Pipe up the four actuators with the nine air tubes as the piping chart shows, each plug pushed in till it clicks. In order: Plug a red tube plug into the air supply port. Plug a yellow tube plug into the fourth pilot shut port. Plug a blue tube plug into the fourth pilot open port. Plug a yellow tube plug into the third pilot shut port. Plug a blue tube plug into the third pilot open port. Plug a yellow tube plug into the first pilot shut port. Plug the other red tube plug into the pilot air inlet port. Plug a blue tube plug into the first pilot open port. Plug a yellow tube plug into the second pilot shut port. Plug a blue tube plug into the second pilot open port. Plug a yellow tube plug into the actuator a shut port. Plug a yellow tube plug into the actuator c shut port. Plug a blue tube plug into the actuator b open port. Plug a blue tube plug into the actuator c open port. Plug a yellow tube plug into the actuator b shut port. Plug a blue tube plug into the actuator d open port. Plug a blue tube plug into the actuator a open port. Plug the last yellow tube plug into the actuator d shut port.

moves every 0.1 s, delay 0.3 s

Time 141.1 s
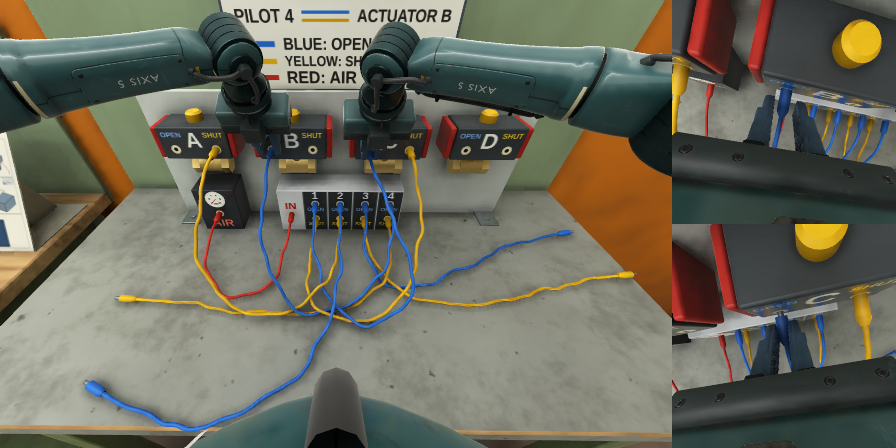C542 R519566376500587550600500500013e581522307 L468563375500586551600499501023e411520301 E500542

L453507470500470500500e477495482
L447514471500466500500
L444519472500464500500
L443523471499463501500
L444528469499463501500
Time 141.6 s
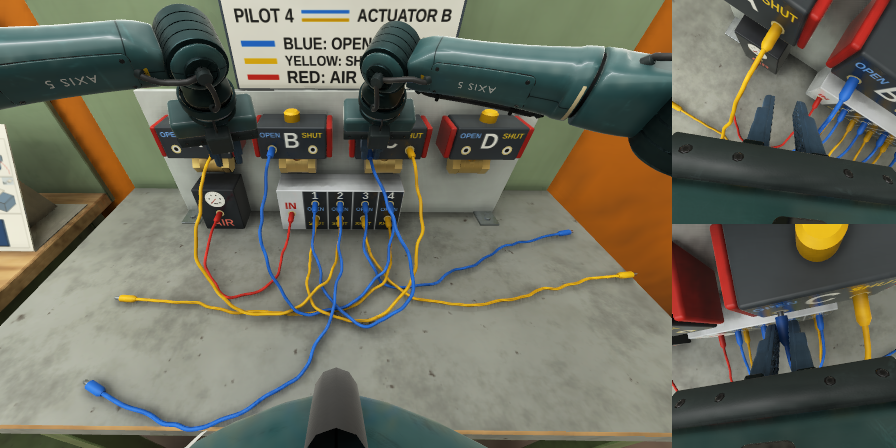C542 R519566376500587550600500500013e581521307 L451562360481586546592499540023e401516293 E500542

L444533467500464500500
L446537466500465500500
L448540466499466501500
L454545469499472501500
L460550473500479500500e483517480
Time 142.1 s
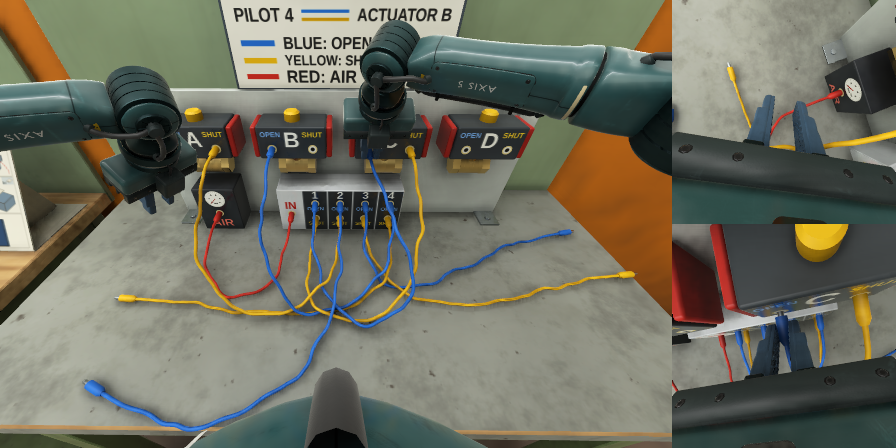C542 R519566376500587550600500500013e581522307 L421576343457587524547499588023e388522284 E500542

L470550480500486500500e487516484
L479545486500493500500e492516490
L487535492500497500500e496512495
L493523496
L497511499
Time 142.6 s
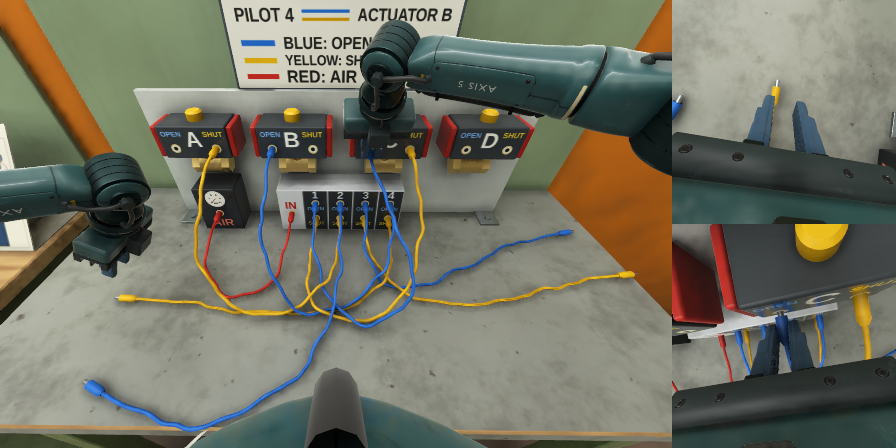C542 R519566376500587550600500500013e581521307 L400601329450587504508500600023e379532274 E500542

hold
hold
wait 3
L501501501
hold
L500501501
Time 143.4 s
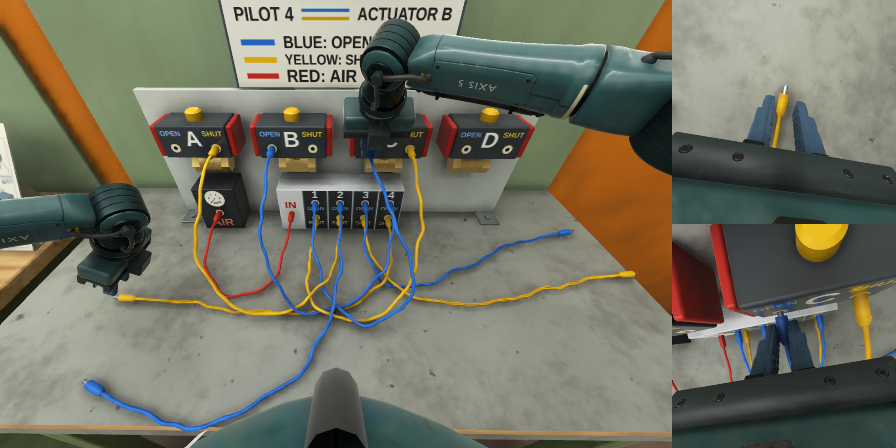C542 R519566376500587550600500500013e581521307 L397609327450587504507500600023e378536272 E500542

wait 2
R500501507
R500501511
R500501514
R500501515
R500501513
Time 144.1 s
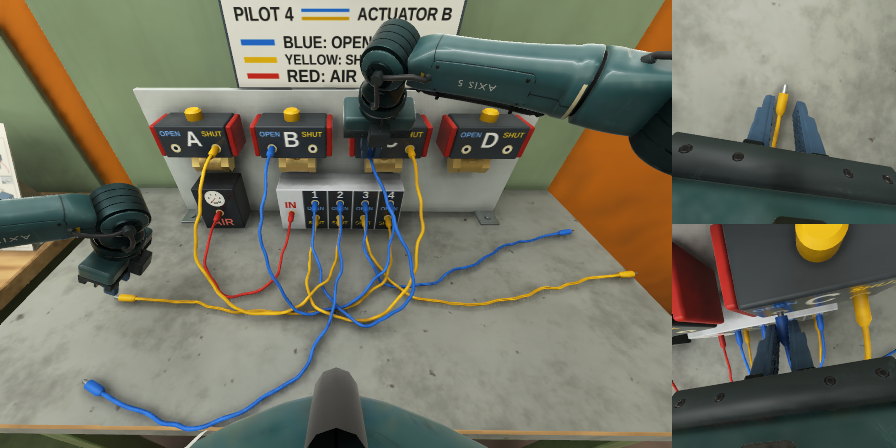C542 R519566376500587550600500500013e581521308 L397609327450587504507500600023e378536273 E500542

R500501512 L500502502499500500500
R500501507
R500501502
R500501501
hold
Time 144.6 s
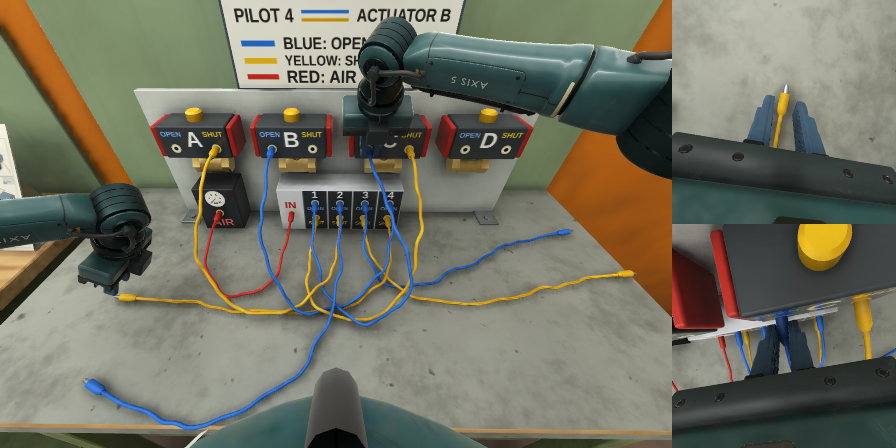C542 R519566378500588548600500500013e579522309 L397609328450587504507500600023e378536273 E500542

hold
R500500501500500500510
hold
R499496498e502495498
R501491494e504492497
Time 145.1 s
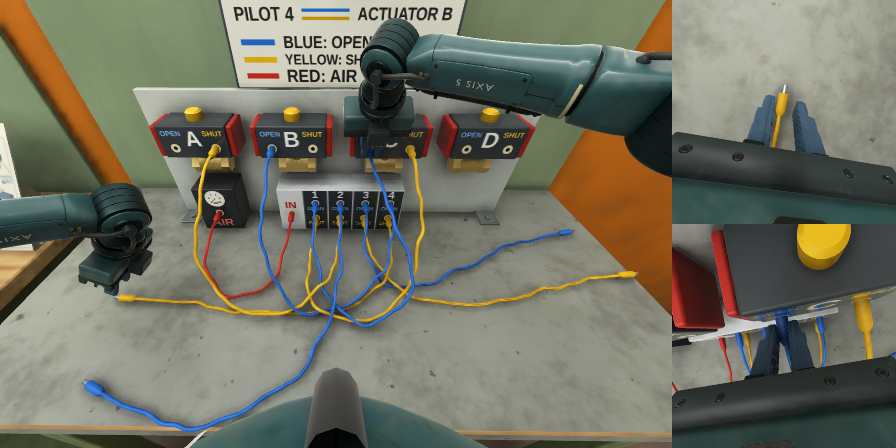C542 R519566377500587550600500500013e580522307 L397609327450587503507500600023e378536273 E500542

R507487489501502500500e509491495
R515487485500504500500e516491492 L500500500
R528491482500508500500
R540498479500512500500
R552509478500515500500
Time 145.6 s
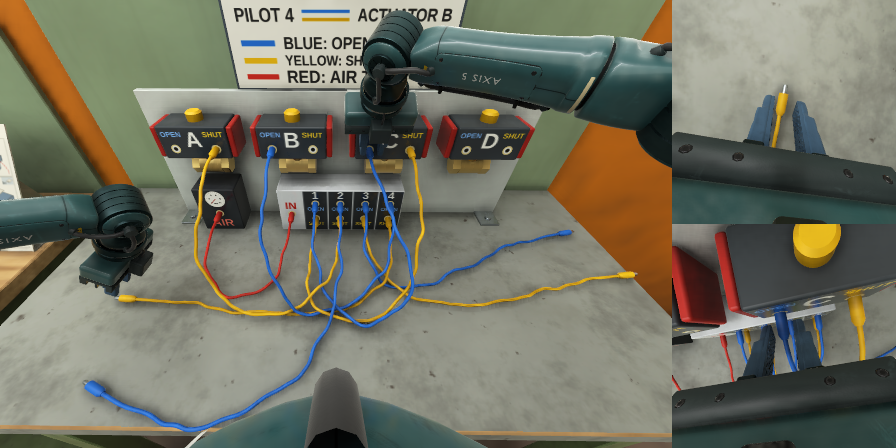C542 R520563375500586550600500499023e582519306 L397610327450587503507500600023e378536273 E500542

R559516479500517500500
R562522482499518500500
R562524486499518500500
R563526491499518499500
R564526495500519499500
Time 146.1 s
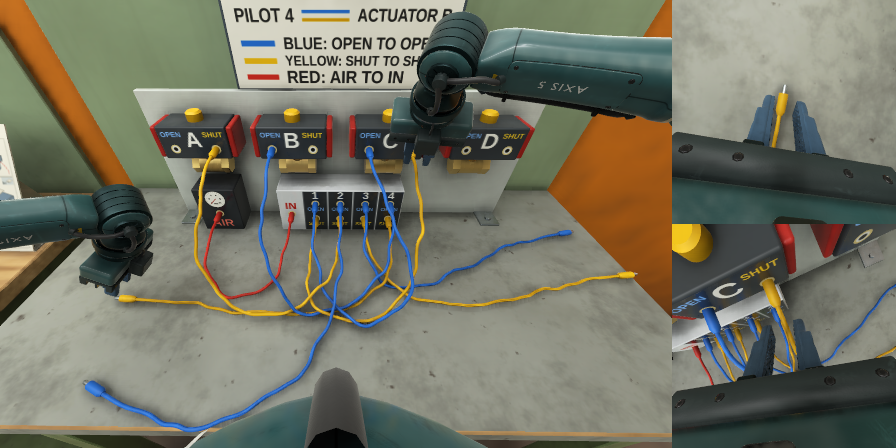C542 R543564364511586549597500477023e600519298 L397610327450587503507500600023e378536273 E500542

R564526498500519500500
R564526499500519500500e520511480
R564526499499519500500
R562525499500518500500
R562526501500518499500
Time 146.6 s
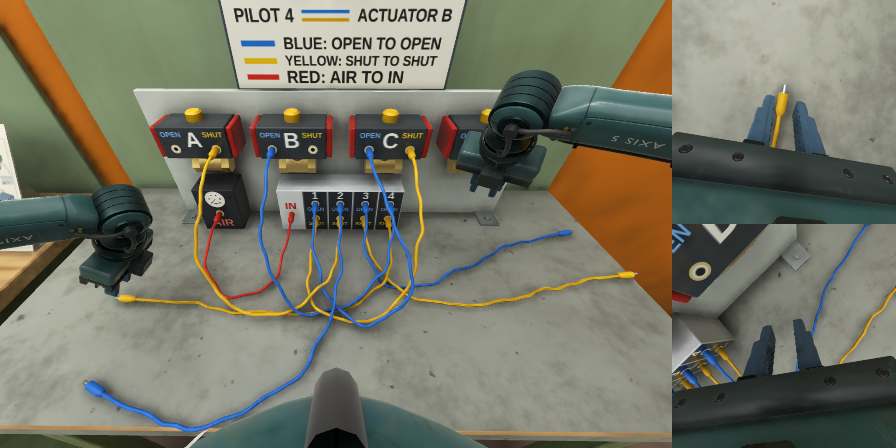C542 R577578360527587542584500446023e617527286 L397610327451587503507500600023e378536273 E500542

R561526505500518499500
R559525513500517500500
R555523520500516500500
R551522526500514500500
R548523530500511500500
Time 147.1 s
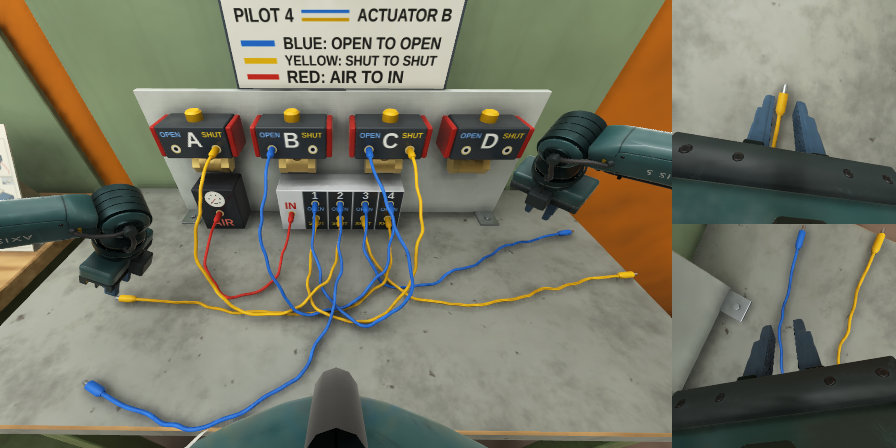C542 R610592360540587530561500420023e623533279 L397609327450587503507500600023e378536273 E500542

R543522528501508500500
R538520522501505500500
R528516515
R518511509
R508506505500500499500
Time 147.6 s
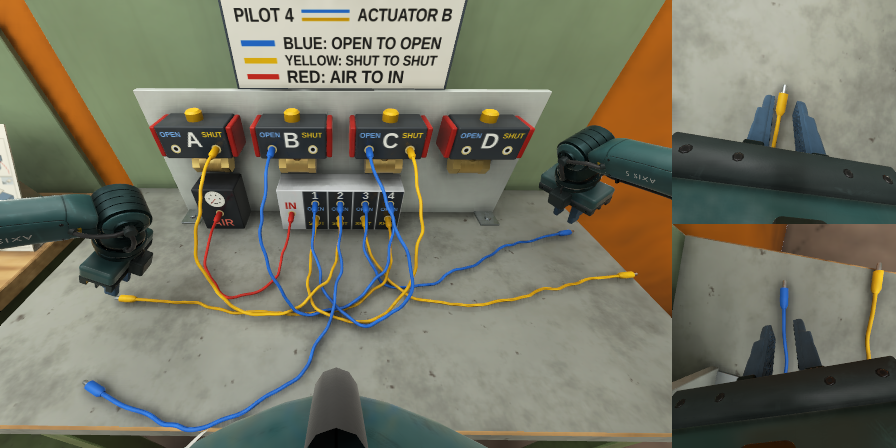C542 R638604373545587519540499408023e615541290 L397609327450587503507500600023e378536273 E500542

hold
hold
hold
R501504500501498500503 L499505500
R502510499501496500506 L499511501
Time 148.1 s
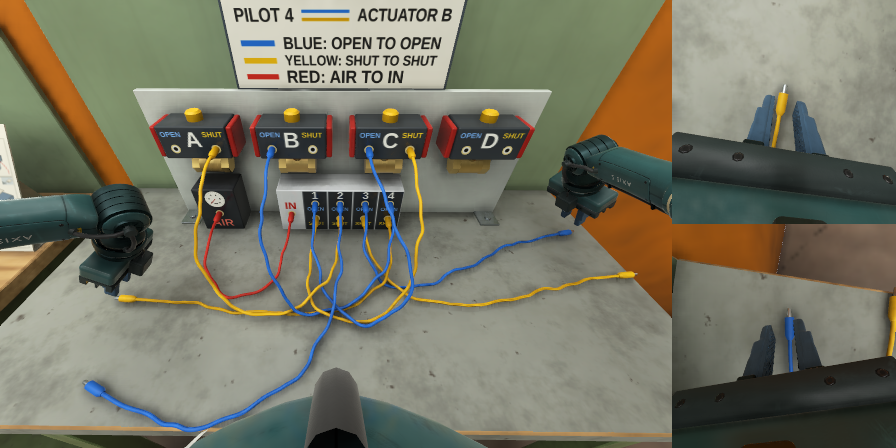C542 R647610377547587518538499407023e607546296 L397609327450587503507500600023e378536273 E500542

R503517498500494500500 L498517501
R502521499500493501500 L498520501500499500500
R502520500500495501500 L498520500
R501517500500497500500 L500517501
R499513500 L500513500
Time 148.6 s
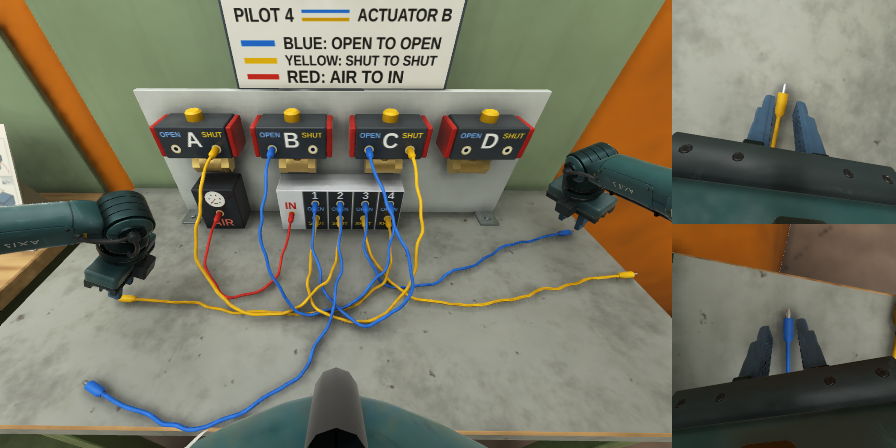C542 R648613377546586521542500409029e609548294 L397614328450587503507500600023e379537274 E500542

R499510500500500500471 L500509500500500500477
R500505500 L500505500
hold
hold
hold
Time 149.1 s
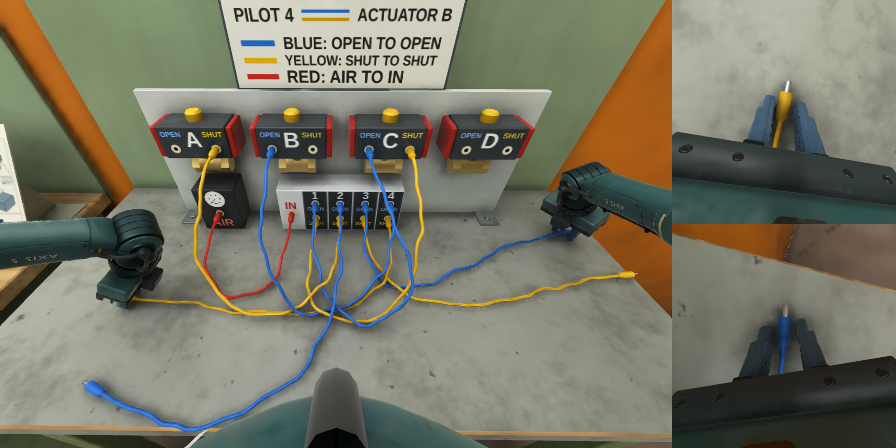C542 R648621377544587523547500412028e608552294 L396622328450587503505500600021e380540276 E500542

hold
L500503497499500500500
hold
hold
hold
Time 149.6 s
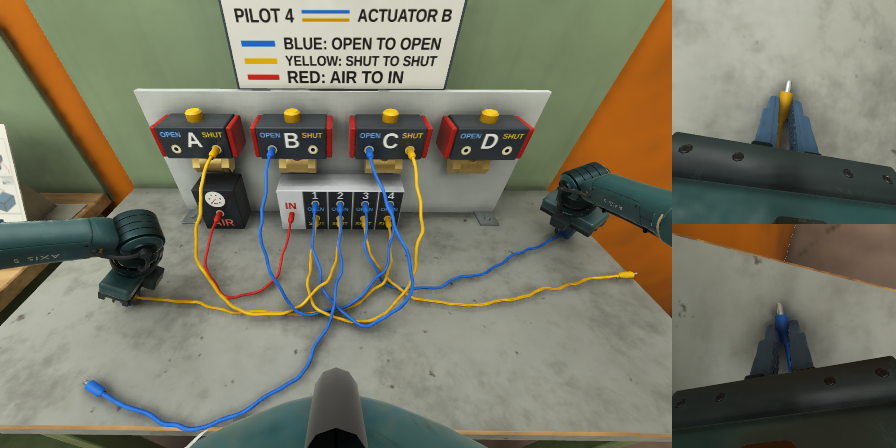C542 R648621377544587523547500412013e608552295 L397622329450587504506499600013e380540276 E500542

R500498497 L500498498
R500492494 L500491498
R499481489500499500500 L502477500499501500500
R496472484500498500500 L504466501500502500500
R487466480500494500500e529472471 L510457503500505500500
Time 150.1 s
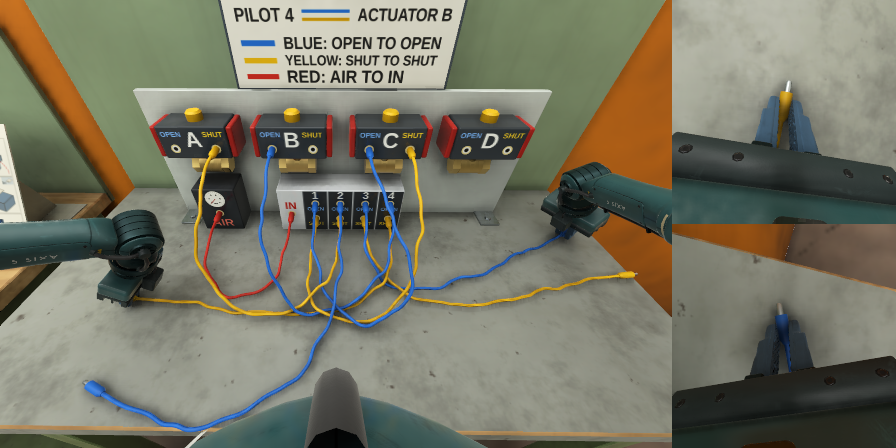C542 R648621376544587523547500412013e609551294 L397621328450587503506500600013e380540275 E500542

R477462478500490500500 L517450506500509500500
R466462475500485500500 L528449509500514500500
R456464473500481500500 L538451512500519500500
R448467475499478500500 L548456515499524500500
R443468479499477501500 L554460517499527500500e520477521
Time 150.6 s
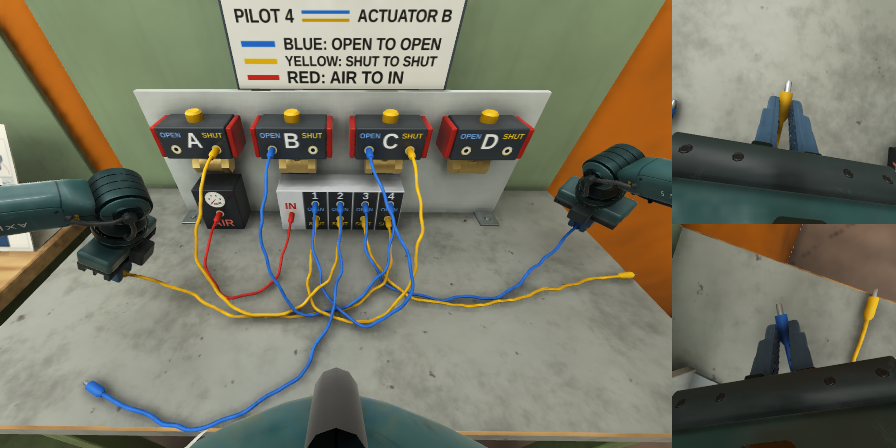C542 R641605366542586529557500418013e622540281 L402600330451587509516499599013e378534273 E500542

R440468486499475501500 L557465519500529500500
R438467492499474500500 L560468519500530500500
R436467498499473500500e496489507 L563473519500531500500
R434467502500473500500e492485514 L564479520500532500500
R434467503500474500500 L567484520500534499500
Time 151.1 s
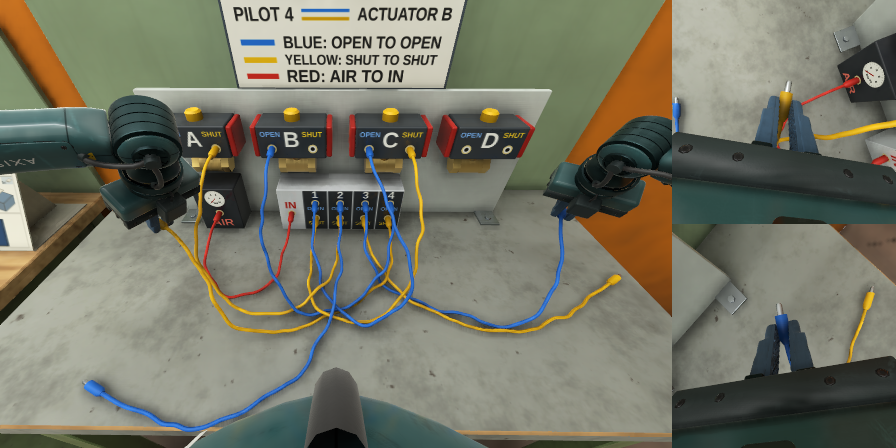C542 R612587355526586543586500448013e631535265 L430577338460586530560500580013e386523282 E500542

R437468504499477500500 L569487519500534499500
R446474509499482501500 L569489519500532499500
R456481515500487501500 L567490520500528500500e537494520
R469490519500493501500 L559493523500522500500e537496518
R482496520500497500500 L548495525500516499500e534500515
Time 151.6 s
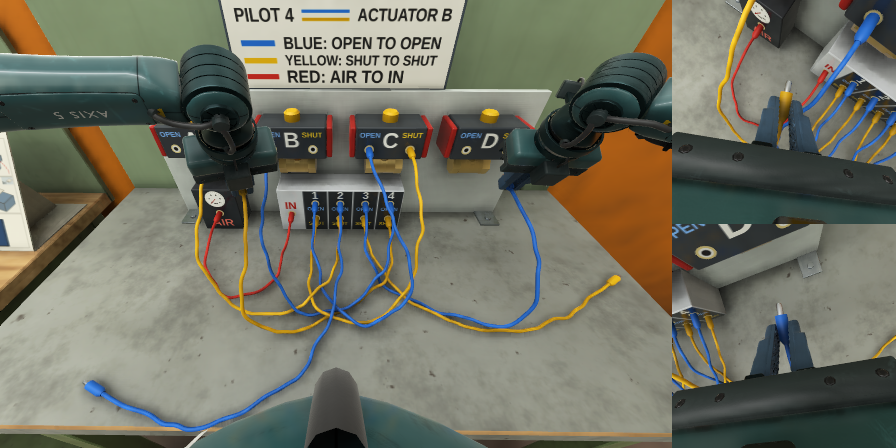C542 R578569356505587550600499491013e626528273 L465567349484586548595500531013e402517294 E500542

R492501518 L531500527500509499500
R497502514 L518503527
R500502507 L508504522
L501503515
R501500500 L498502508
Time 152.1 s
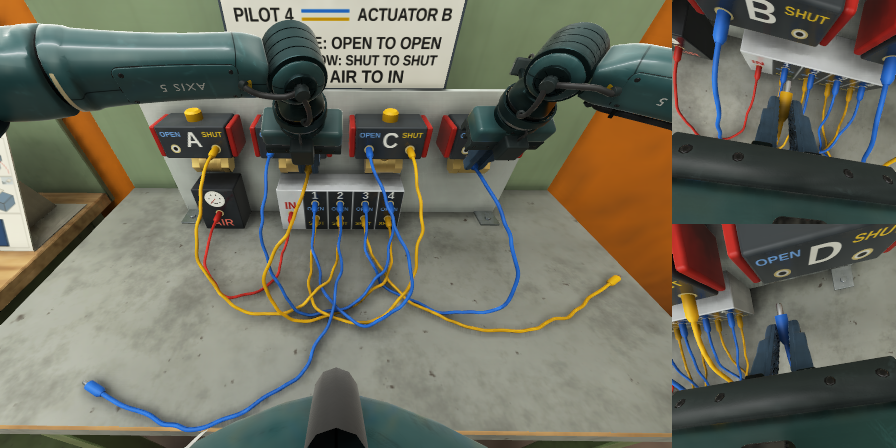C542 R566566366500587549600500501013e618524284 L491565361500587550600500500013e421516303 E500542

hold
hold
hold
hold
hold
L500500499
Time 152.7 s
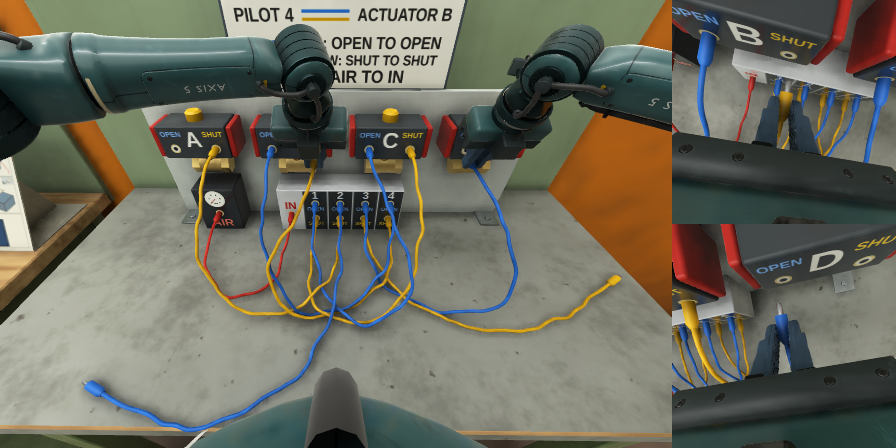C542 R567566367500587550600500501013e617525285 L492566367500586550600500501013e425518305 E500542

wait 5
R500498494 L498500505500501500500
R500497488 L496499511501501500500
R500497488 L496499513
R500498492 L498500512
R500500500 L500501511
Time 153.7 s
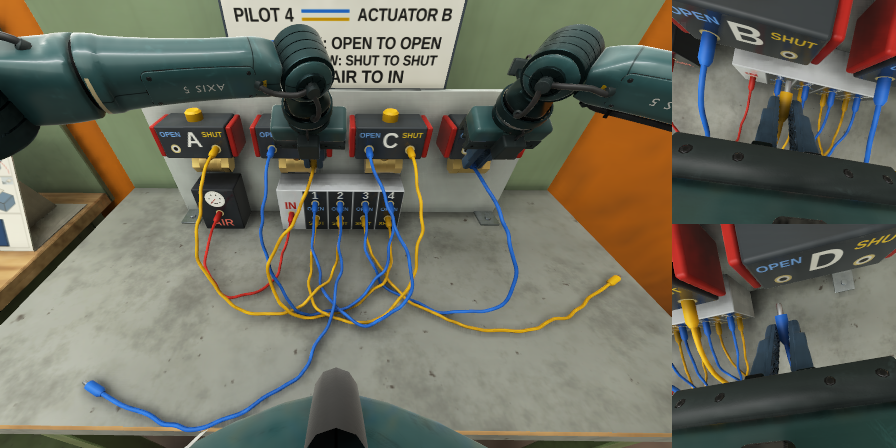C542 R567566366500587550600500500013e617525284 L491566367500586550600500500013e425518305 E500542

R499501506 L500500509
R499503511 L500500507
R500503511 L500500505
R500502507 L500500504
hold
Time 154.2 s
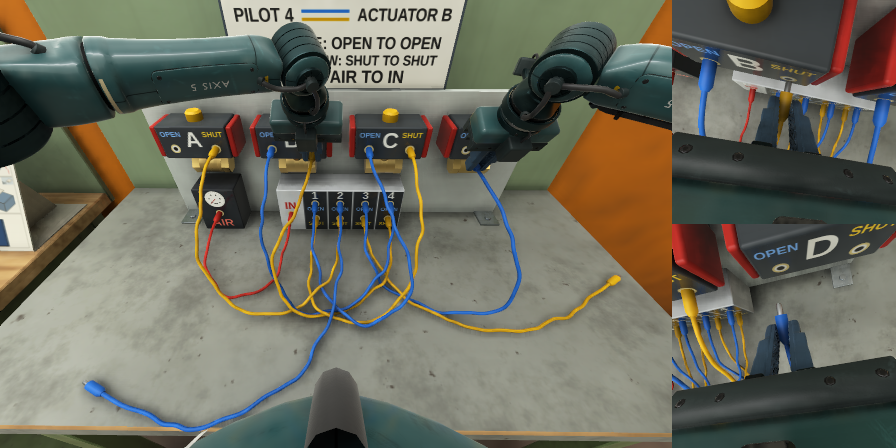C542 R567566364500587550600500501013e618525283 L490566373500586551600500500013e426519306 E500542

hold
hold
hold
hold
hold
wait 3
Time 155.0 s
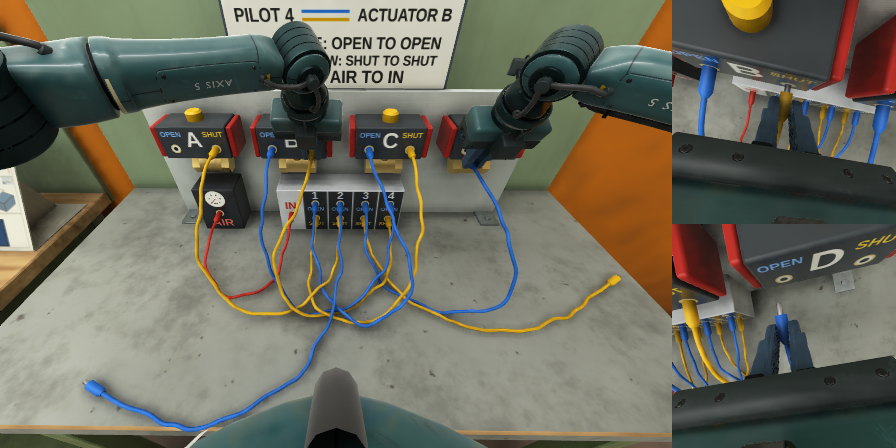C542 R566566367500587550600500501013e617525285 L490566375500586551600500500013e427519306 E500542

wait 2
R504501505 L500500506
R508501510 L500499511
R507502512e498499502 L500499513
R504501512e497496502 L500500513
R502501511e496498504 L500500512
R501501510 L500500508
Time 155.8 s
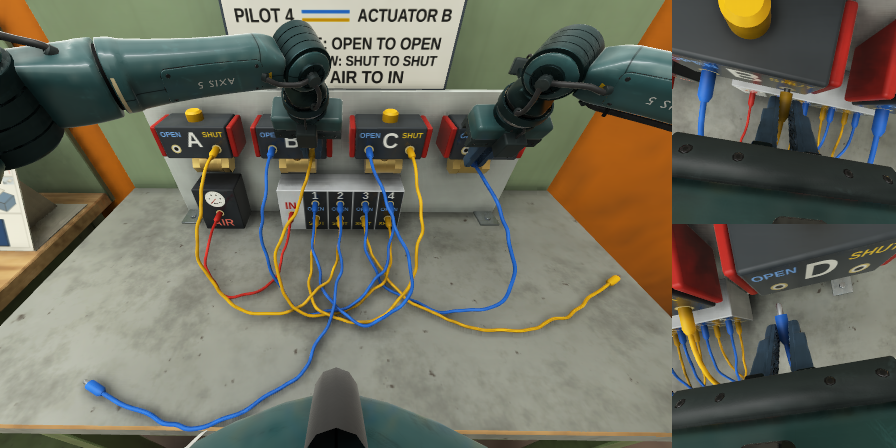C542 R569566369500587550600500501013e617525286 L490566376500587550600500500013e428520307 E500542

R500502509 L500500504
R500502508 L500500499
L500500498
hold
L500499498
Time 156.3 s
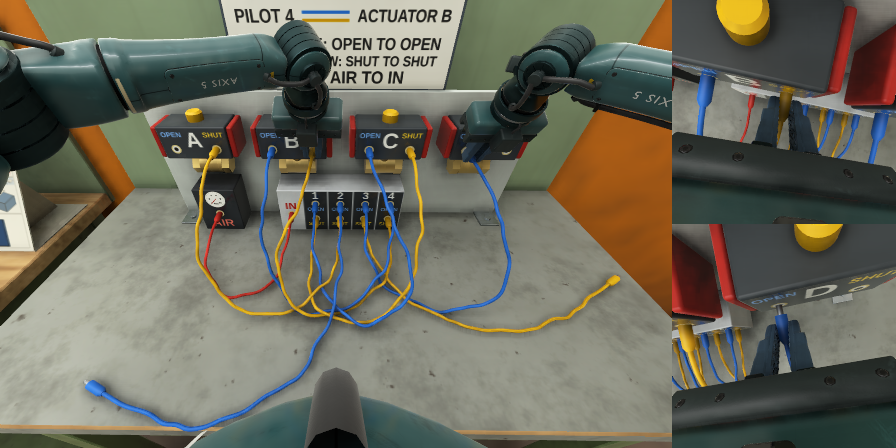C542 R569567374500587550600500500013e615525288 L490566377500587550600500500013e429520307 E500542

hold
L500499498500500500510
R500500502 L500499499
R500500503
L500496499
R500501503 L499492495
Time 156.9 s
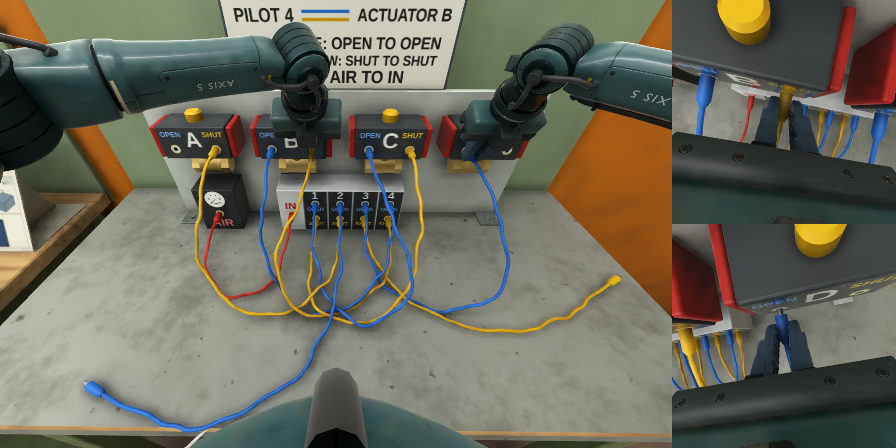C542 R569567374500587550600500501013e614525288 L490566377500586551600500500018e428520307 E500542

L495489487500498500500
L490489480500494500500
R500500502501500500500 L481493473500488501500
L472500466499483501500
L461510461499478501500
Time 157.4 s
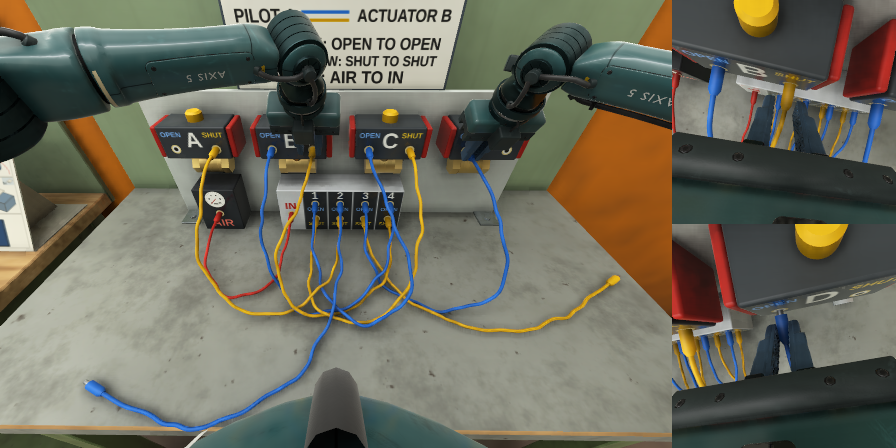C542 R569567375500587549600500501013e614525289 L488562373499586552600500502023e426518306 E500542

L455518457499474501500
L452523456499472501500
L453524456499472501500
L453527455499472501500
L455528454499472501500e476507487
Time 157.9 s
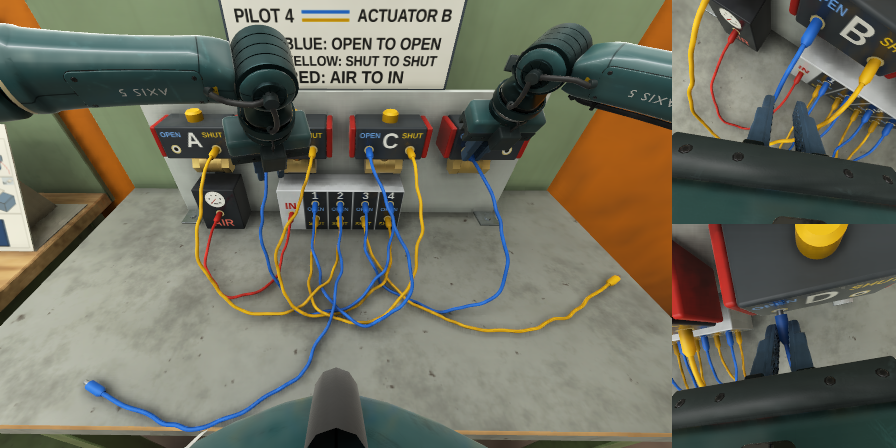C542 R569567375500587550600500500013e614525288 L471566353480586547592501538023e414514300 E500542

L455528454498472501500
L456528455498473501500
L456530454498473501500e477509483
L457530454498473501500e476505480
L458530454498473501500e475511478
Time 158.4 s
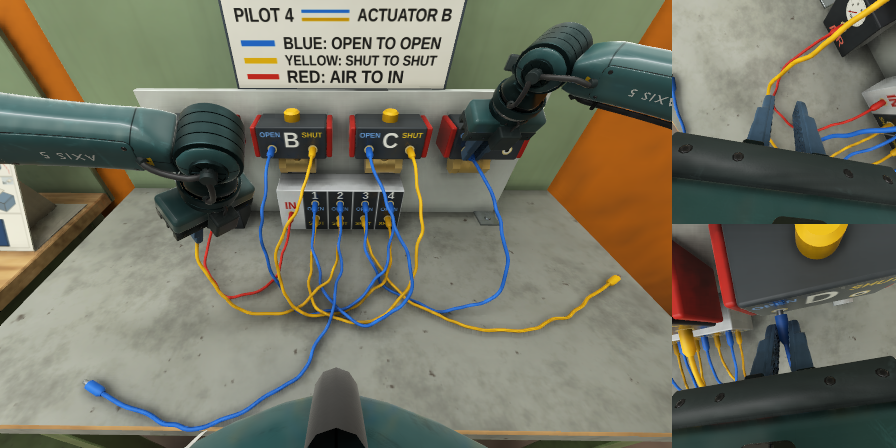C542 R569567375500587550600500501013e614525288 L447579329459586530562503578023e399518293 E500542

L459531454498474500500
L460531455498477500500
L461530456499480500500
L465527461499484500500
L471524468499489500500
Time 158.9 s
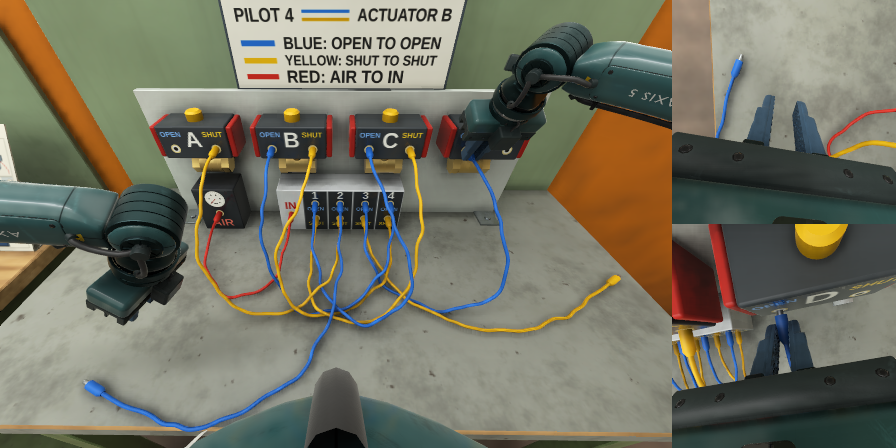C542 R569567375500587550600500501013e614525288 L424595304450587505519505598023e385525281 E500542

L480519478499494500500
L488513486
L494506494
hold
hold
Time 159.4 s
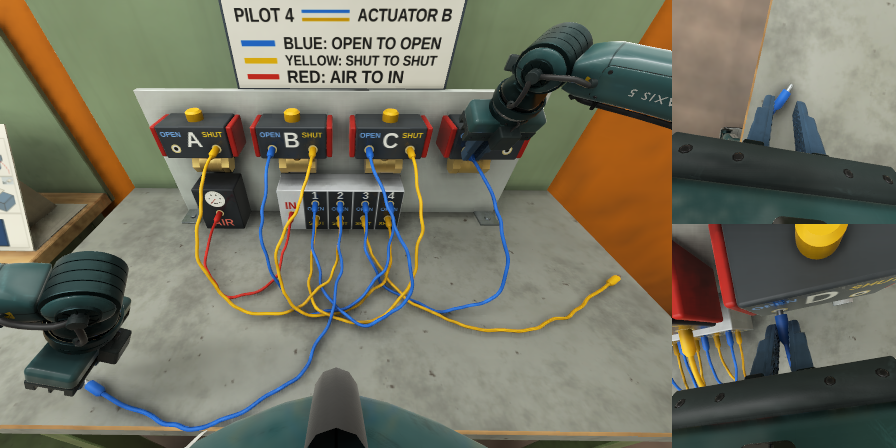C542 R569567375500587550600500500013e614525288 L409608287451587493497507600023e373535262 E500542

hold
hold
hold
L500500501
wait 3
R500500507
R500500511
R500500514
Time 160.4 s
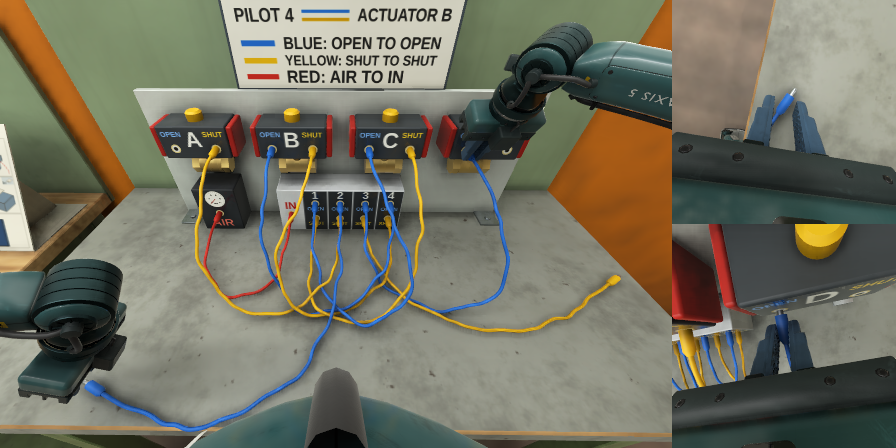C542 R569567375500587550600500501013e614525288 L408609286450586493497507600023e372536259 E500542

R500500515
R500500513
R500500512
R500500507
R500500502
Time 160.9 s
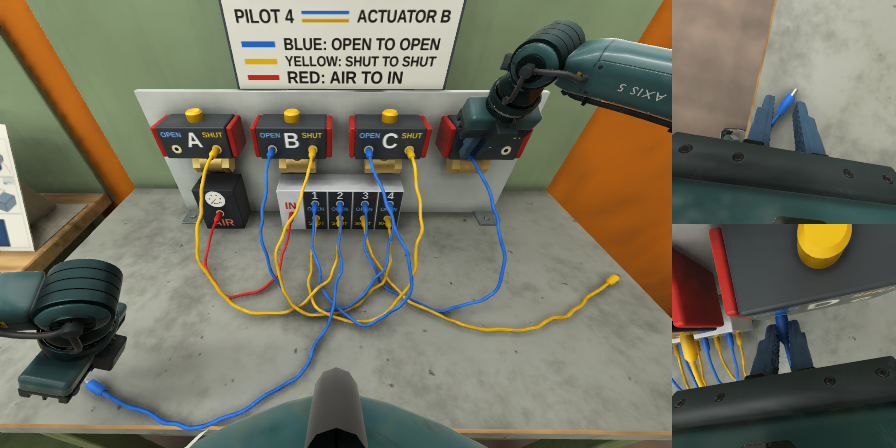C542 R569567377500588547600500500013e612525291 L408609287450587493497507600023e372536260 E500542

R500500501
hold
hold
R500500501501500501511
R500499501
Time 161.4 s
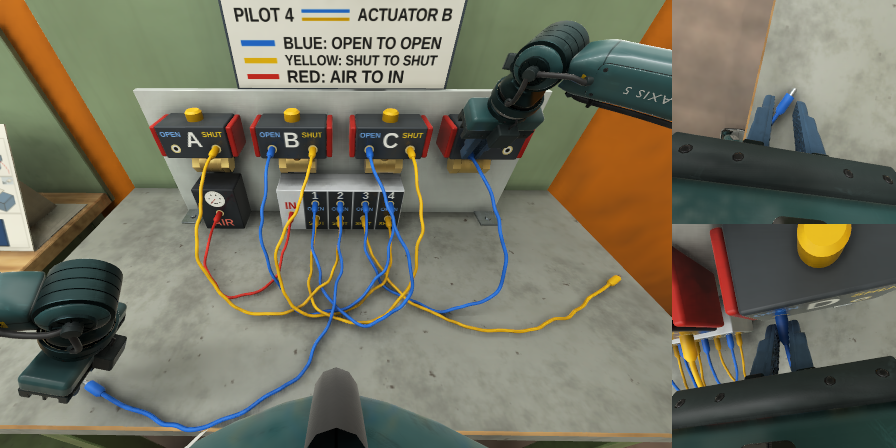C542 R569567376500587549600500500013e613525289 L408609286450586493497507600023e372536259 E500542

R500496497
R501491494
R505489488500502500500
R512490482500504500500
R523498477500509500500
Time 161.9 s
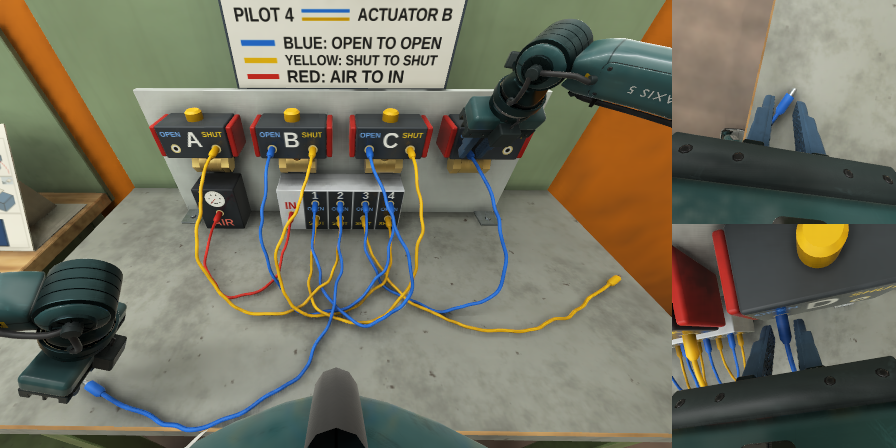C542 R569565376499587550600500500024e613524289 L408609286450586493497507600023e372536259 E500542

R534508474500514500500
R545519476500518500500
R553528480500521500500e520511473
R556534483499522500500e516511476
R557534485499523500500
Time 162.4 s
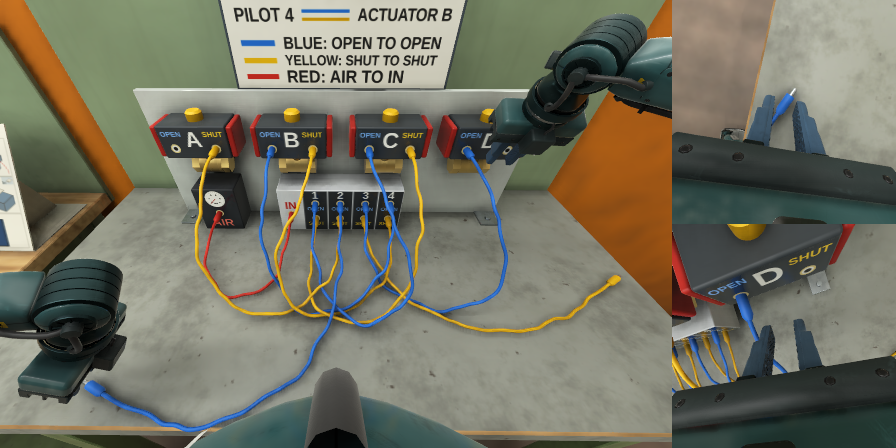C542 R581565365507586550599501484024e621525280 L408609286450587493497507600023e372536259 E500542

R558534484500523500500
R558534481500523499500
R557534479500523499500
R556534478500523500500
R555535478500522500500
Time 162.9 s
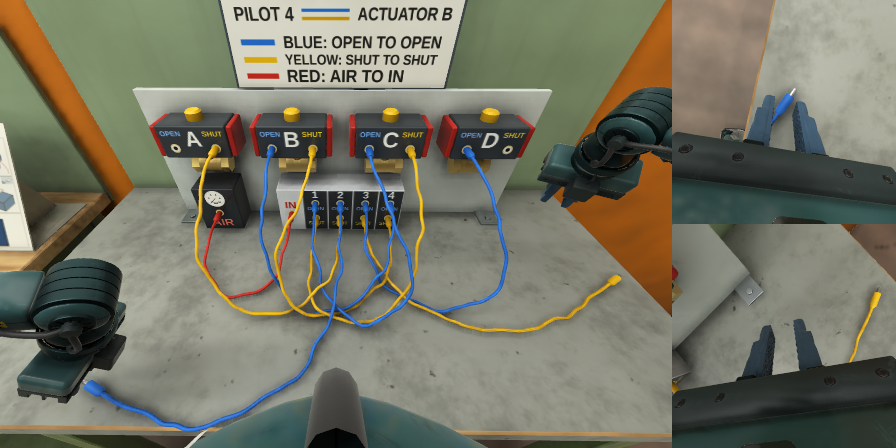C542 R611582356527587542584501445024e630532267 L408609286450587493497507600023e372536259 E500542

R553534478500519500500
R547532481500515500500
R539528484500510500500
R527521489500506500500
R517514493
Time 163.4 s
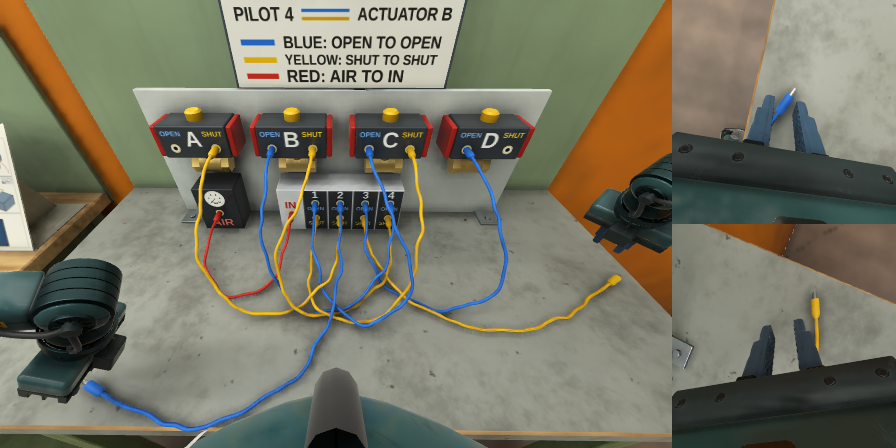C542 R641601344541587529557500418024e634538258 L408609286450587493497507600023e372536259 E500542

R507507497
hold
hold
R500500501
hold
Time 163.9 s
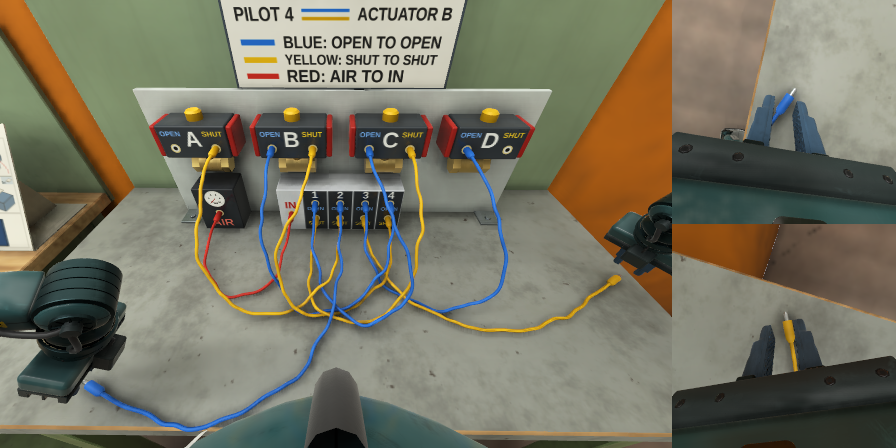C542 R651609340543587525550501413024e635540255 L408609286450586493497507600023e372536259 E500542

R500501500 L500501500500500500503
R499505500 L499505500
R500511499500501500500e500499505 L498511501500500500506
R500517499e499499507 L497517502
R500520499500502500500 L497520501e502508505
R500521499 L498520500e501510505
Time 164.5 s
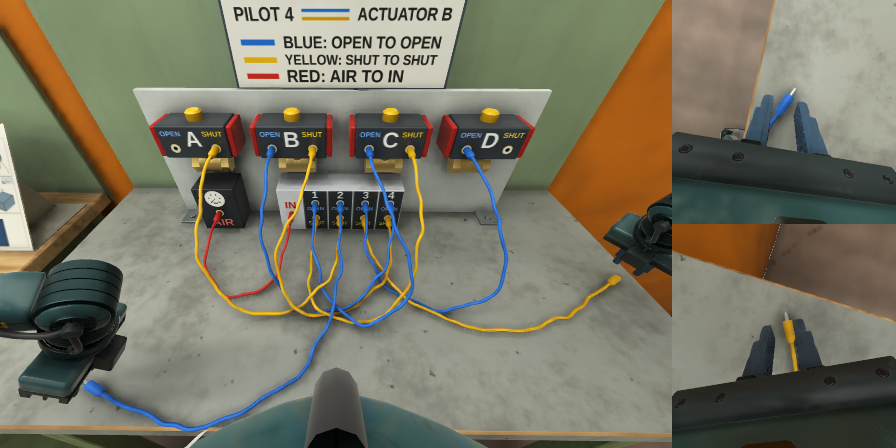C542 R651610340543587525550501413024e635541255 L408610286450587493497507600026e372537259 E500542

R500518500e498502504 L500518501e501510504
R500513500 L500514501e501508502
R500509500500500500477 L500509500500499500468e500506501
R499505500 L500504500e500504500
L500503498e500502500
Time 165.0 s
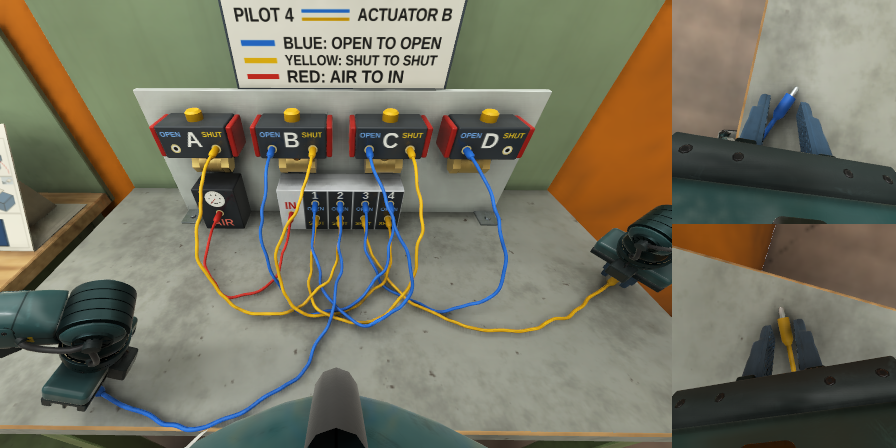C542 R651620339543587524548500412024e634541259 L407619287450586492497507600032e373540262 E500542

hold
hold
hold
hold
hold
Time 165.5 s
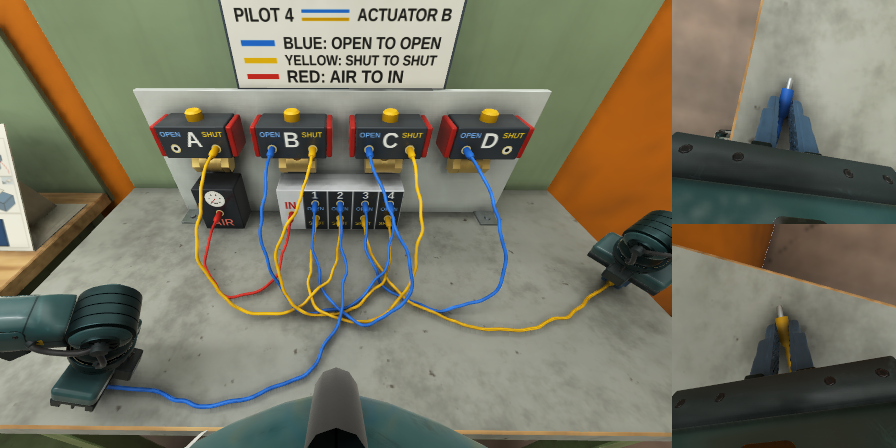C542 R651622339544587524548500412013e633542260 L407621287450586493497506600013e373542262 E500542

R499498501 L500497497
R499492501 L500490498499501500500
R498479501500499500500 L500479504500503500500
R494469501500497500500 L501469508500505500500
R485461504500492500500 L502463517500511500500
R476458507500486500500 L504460527501518500500
R464457511500480499500 L506461537501526500500
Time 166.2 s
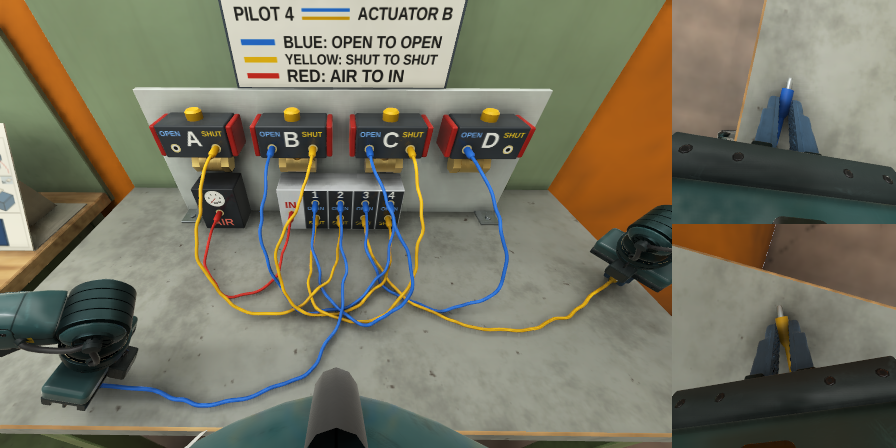C542 R651618339543587524549500413013e634541258 L407617287450586493499507600013e372541260 E500542

R454458513500476499500 L507464544501531500500
R448461514499473500500 L508468548501534499500
R445462515499471501500 L509470549501535499500e500487498
R443462515500470500500 L510470549501535499500
R443463515500470500500e496486512 L510470549501535498500
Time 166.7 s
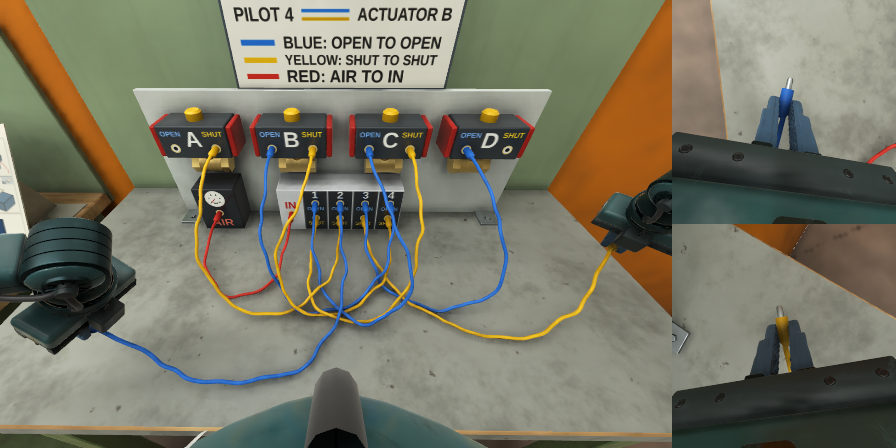C542 R635596344535586536572500430013e635538253 L409597303452586513536506593013e372535259 E500542

R443463515500472500500e494485518 L511471548501535498500
R446464515500475500500e491486523 L511471548501535498500
R454473518499480501500e489488526 L511470548501534498500
R463479523500486501500e487487527 L511470548500531498500
R475489525500492500500 L510475548500525499500
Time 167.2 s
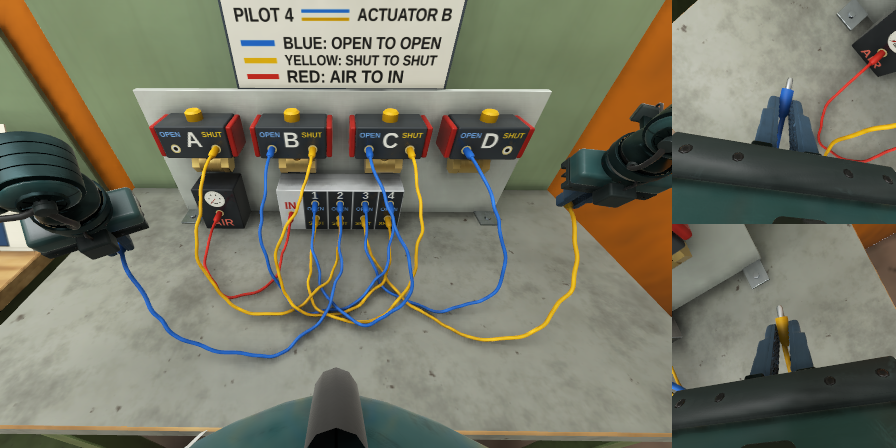C542 R605575352512586549597500477013e633533259 L414580329472587541585503553013e372530259 E500542

R486496524 L508481548501519499500
R494501520500499501500 L505489543501511500500
R498503514 L503496535500505500500
R500502507501500500500 L502501525
L501503516
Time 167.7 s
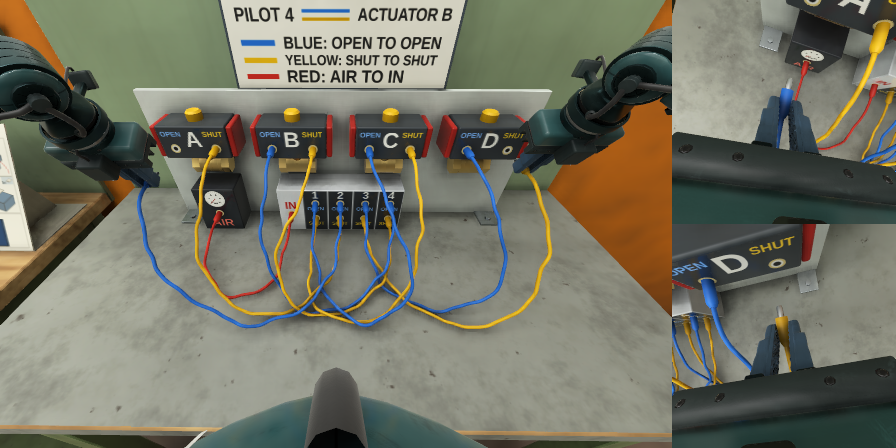C542 R588566363500587550600500500013e626527273 L419566355498587550600500505013e377525267 E500542

L500503507
hold
hold
hold
hold
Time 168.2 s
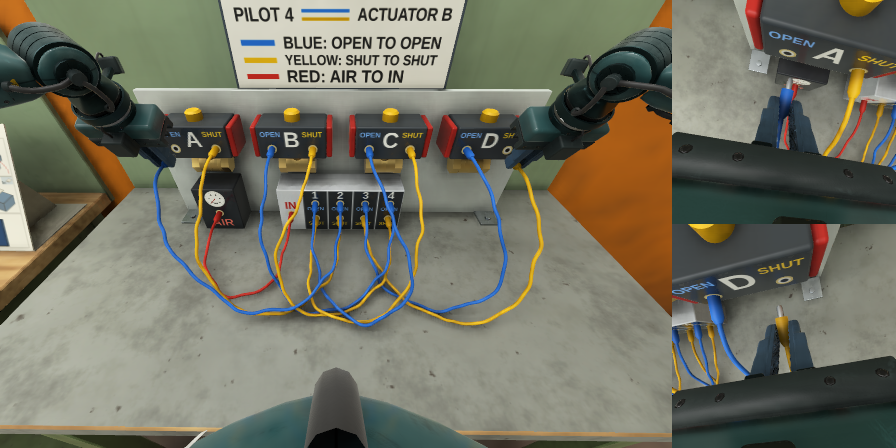C542 R587567367500586550600500500013e625527275 L420565367500587550600500501013e382523275 E500542

hold
hold
L500499499
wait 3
R500499494 L497500505
R500497488 L494500510
R500497488 L495500512
